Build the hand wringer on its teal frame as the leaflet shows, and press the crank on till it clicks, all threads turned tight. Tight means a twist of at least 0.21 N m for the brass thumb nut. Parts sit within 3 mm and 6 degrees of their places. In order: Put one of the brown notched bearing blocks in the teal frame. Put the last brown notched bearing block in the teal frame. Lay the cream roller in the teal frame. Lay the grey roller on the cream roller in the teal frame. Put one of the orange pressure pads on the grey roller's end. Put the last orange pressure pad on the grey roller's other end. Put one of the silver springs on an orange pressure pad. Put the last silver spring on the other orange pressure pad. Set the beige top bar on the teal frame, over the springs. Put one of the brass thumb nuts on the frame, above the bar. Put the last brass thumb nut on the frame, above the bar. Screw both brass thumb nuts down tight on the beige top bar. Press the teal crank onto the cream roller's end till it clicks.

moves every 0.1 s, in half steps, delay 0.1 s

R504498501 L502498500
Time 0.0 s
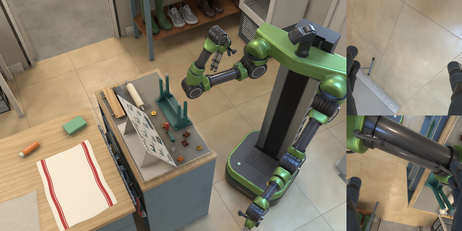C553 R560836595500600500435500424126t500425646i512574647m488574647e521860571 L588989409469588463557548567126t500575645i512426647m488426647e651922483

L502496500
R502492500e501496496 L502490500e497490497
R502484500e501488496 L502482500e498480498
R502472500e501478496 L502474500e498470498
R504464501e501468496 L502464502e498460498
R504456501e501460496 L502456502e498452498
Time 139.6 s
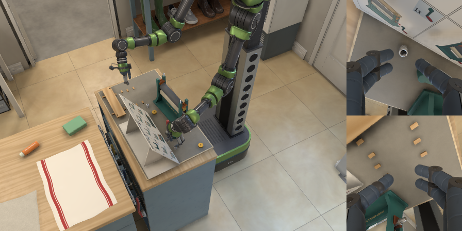C553 R423891616509599505496495600031t500475645i512524646m488524646e492847673 L494911515501600500421500562032t500525646i512476647m488476647e562854571

hold
L500510502
L500524502500500502500
L502536502
L502542502
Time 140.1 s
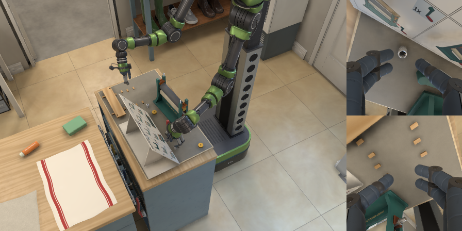C553 R423891616509599505496495600031t500475645i512524646m488524646e492847673 L494914515500600500421500562032t500525646i512476647m488476647e562854571

L502540502
L502534502
L502522502
hold
hold
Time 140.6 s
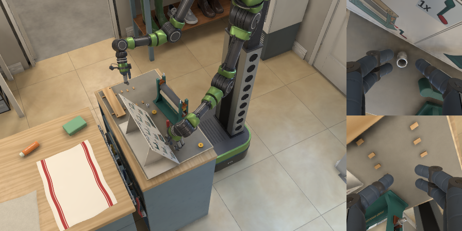C553 R423891616509599505496495600031t500475645i512524646m488524646e492847673 L494921515500600500421500562032t500525646i512476647m488476647e562853571

Lt500495500i500505500m500504500
Lt500494500i500506500m500505500
Lt500494500i500506500m500505500
Lt500494500i500506500m500505500
Lt500494500i500506500m500505500
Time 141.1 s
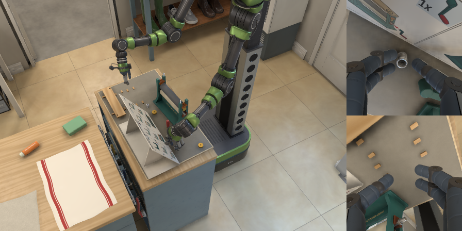C553 R423891616509599505496495600031t500475645i512524646m488524646e492847674 L494921515500600500421500562021t500519646i512482647m488480647e562853571

Lt500494500i500506500m500505500
Lt500494500i500506500m500505500
Lt500494500i500506500m500505500
Lt500499499i500501499m500505500
Lt500496498i500503498m500502499
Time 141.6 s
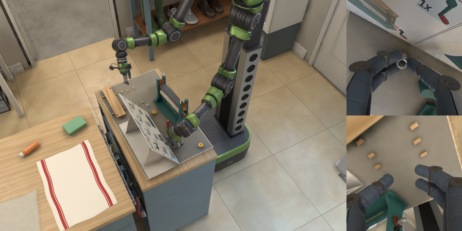C553 R423891616509599505496495600031t500475645i512524646m488524646e492847673 L494921515500600500421500562008t500512647i512489648m488486647e562853571

L502496502t500494497i500504498m500503498
L501482504
L500464508500502500500
L495442522500504500500
L491428541500506500500
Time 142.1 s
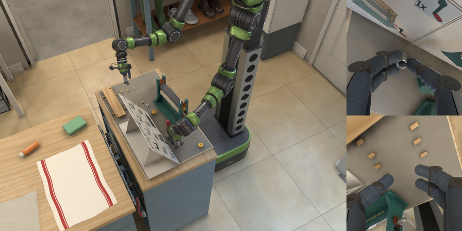C553 R423892616509599505496495600031t500475645i512524646m488524646e492847673 L494918515500600500422500562007t500512645i512489647m488486647e562854571

L483418568500506500500
L477414589500508500500
L473414607500510500500
L471416615500512498500
L472420619500512498500
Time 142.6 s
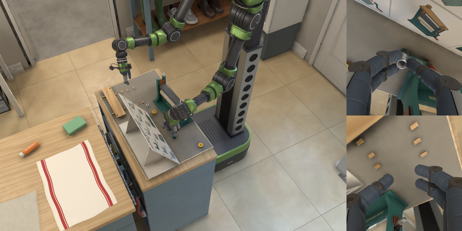C553 R423891616509599505496495600031t500475645i512524646m488524646e492847673 L490902531500600500425500566007t500512645i512489647m488486647e564856579

L472422621500512498500
L472424623502512500500
L473428625502512500500
L475430626502512500500
L475430626502512500500
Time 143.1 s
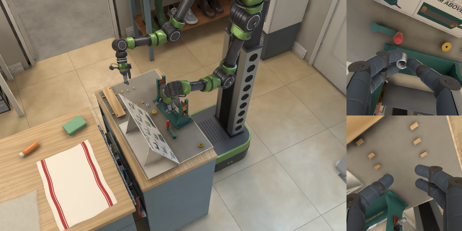C553 R423892616509599505496495600031t500475645i512524646m488524646e492847673 L483886556501600499431501572007t500512645i512489647m488486647e565858586

L477432628502512500500
L479434628502510500500
L479434628502510500500
L481436629502510500500
L481438629502512500500
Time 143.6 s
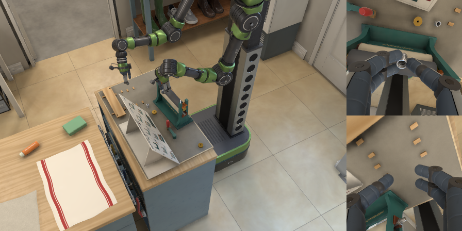C553 R423892616509599505496495600031t500475645i512524646m488524646e492847673 L478872582500600499437501578007t500512645i512489647m488486647e562858591

L483444627500512500500
L484454611500510502500
L489464592502508502500
L494478558502506500500
hold
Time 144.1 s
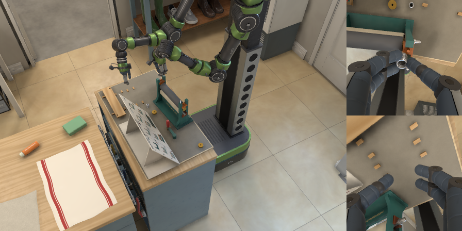C553 R423892616509599505496496600031t500475645i512524646m488524646e492847673 L474862605500600499443500582007t500512645i512489647m488486647e556856596

hold
hold
hold
hold
hold
hold
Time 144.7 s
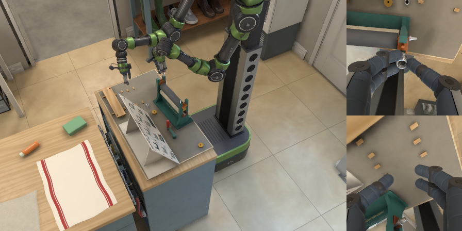C553 R423892616509599505496496600031t500475645i512524646m488524646e492847673 L474862607500600500444500583007t500512645i512489647m488486647e555856597

hold
L502510498
L503522497
L503536497
L502544498
L502548500t500496499i500505498m500504498
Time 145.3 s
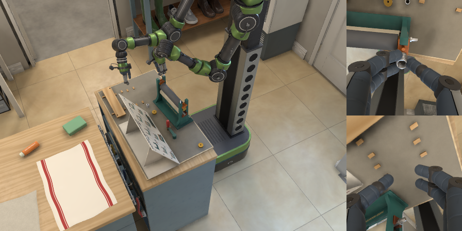C553 R423892616509599505496496600031t500475645i512524646m488524646e492847673 L474866607500600500444500583007t500512645i512489647m488486647e556856597

L502546500
L502536500
L502526500t500497499i500503499m500503499
Lt500499500i500501500m500501500
L502506500t500501500i500499500m500499500
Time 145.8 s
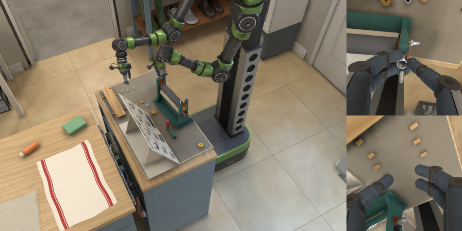C553 R423892616509599505496496600031t500475645i512524646m488524646e492847673 L474874607500600500444500583007t500512646i512489647m488486646e560857597

Lt500502500i500498500m500498500
Lt500503499i500496500m500496500
Lt500504499i500495500m500495500
Li500495500m500497500
Lt500503500m500501500
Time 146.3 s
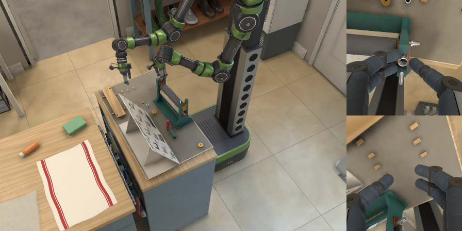C553 R423892616509599505496496600031t500475645i512524646m488524646e492847673 L474874607500600500444500583016t500516645i512485647m488482646e561858597

hold
hold
L502484500
L502470498500498502500
L506456491501492504500
L511454478500486508500t500504500i500496500m500495500
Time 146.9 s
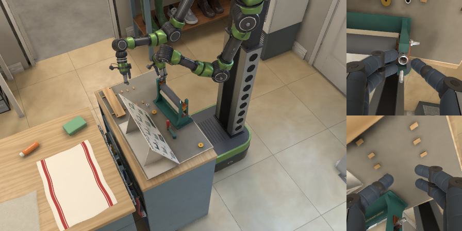C553 R423891616509599505496496600031t500475645i512524646m488524646e492847673 L474872607500600500443500582018t500518645i512483647m488484646e560857597

L520466455501474515500t500513500i500487500m500486500
L528482434501462523500i500488500
L535500415502450529500t500508500
L538510408503444533500
L537514414502448531500
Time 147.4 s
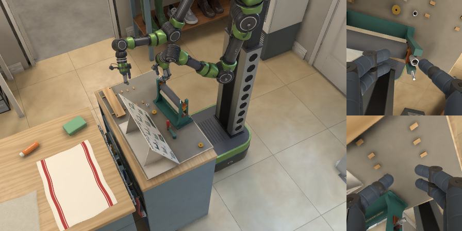C553 R423892616509599505496496600031t500475645i512524646m488524646e492847673 L477867597488599500429492570042t500530646i512471647m488471646e569859596

L532514427500456527500
L520508453
L509504477498486510500
hold
hold
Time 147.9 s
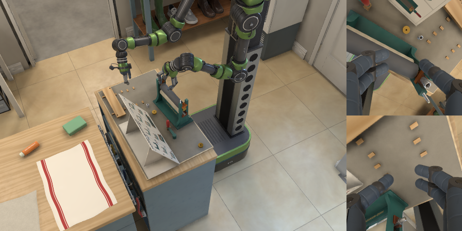C553 R423891616509599505496496600031t500475645i512524646m488524646e492847673 L482869583473596496415478548044t500531646i512470647m488470646e585860599

L502500500500500500500
L504498501
hold
hold
B499499503
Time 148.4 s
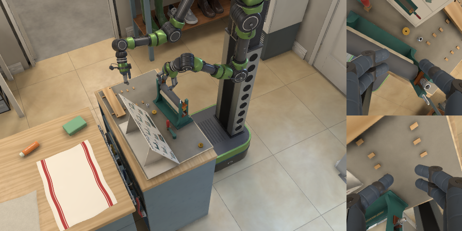C553 R423891616509599505496496600031t500475645i512524646m488524646e492847673 L482869583472596495415478547044t500531646i512470647m488470646e586860599

B496495513
B492490527
B488486541
B485482552
B483477562
